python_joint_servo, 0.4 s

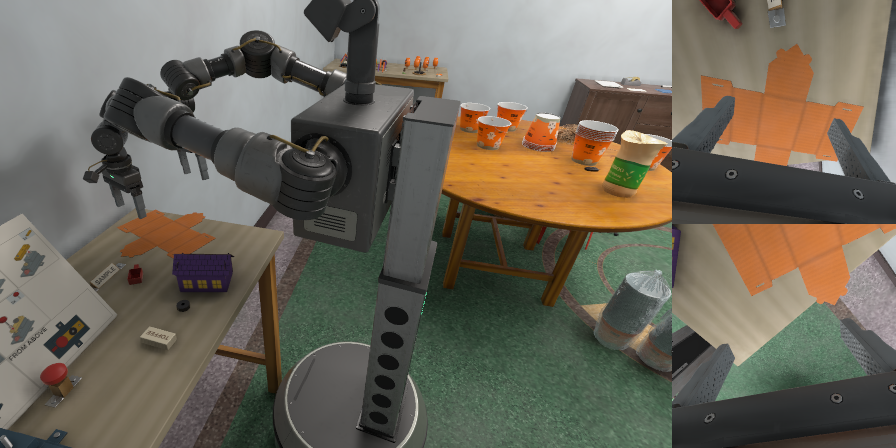R joints 109 2 -118 69 -70 39 92, 576 -67 186, -17 9 -98, 89 -41 -19, 110. L joints 104 -2 -130 51 -65 36 41, 664 119 140, 0 0 -100, 97 -26 0, 97. Torso joints 717. Base. Camera -178 820 712, 26 -80 -54, -94 -33 4
right.servo_j([1.906, 0.041, -2.068, 1.208, -1.217, 0.672, 1.611])
right.gripper.move(0.110)
left.servo_j([1.808, -0.038, -2.270, 0.884, -1.141, 0.623, 0.716])
left.gripper.move(0.097)
torso.move(0.717)
base.move(0.000, 0.000, 0.000)

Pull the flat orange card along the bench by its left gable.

right.servo_j([1.921, 0.040, -2.068, 1.207, -1.224, 0.686, 1.608])
left.servo_j([1.821, -0.037, -2.263, 0.885, -1.155, 0.629, 0.709])
torso.move(0.679)
